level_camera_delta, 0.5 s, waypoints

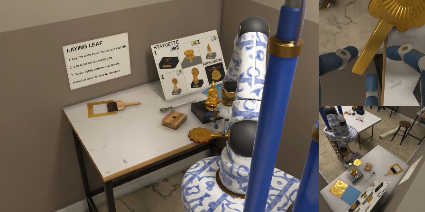R 260 920 1213, -5 99 10, 4 -10 99, 42, tips 0 -29 146, 25 15 146, -25 14 146. Base. Camera 1763, -1 55 84, 100 3 0

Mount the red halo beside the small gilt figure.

R501498483536504489490t500505500i493496499m506496499 B500500500
